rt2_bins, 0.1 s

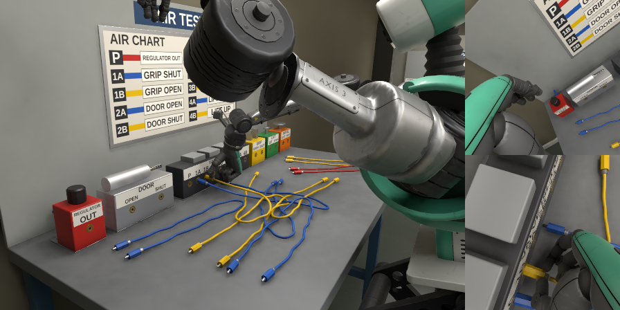R 660 -80 40, 44 53 -72, -1 -80 -60, 2, tips 17 37 106, 18 63 108, 6 45 63, -10 43 56, -22 42 51. L 470 239 487, 0 0 -100, -100 0 0, 96, tips 15 12 123, 21 -106 124, 4 -106 125, -13 -107 122, -28 -104 102. Base. Camera 39 727 404, 54 -80 -27, -83 -56 0

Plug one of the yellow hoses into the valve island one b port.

0 120 127 135 128 129 128 237 128 126 128 128 130 128 128 128 129 128 128 128 128 128 128 128 128 128 128 128 128 0 128 128 128 128 128 128 128 128 128 128 128 128 128 128 128 128 128 128
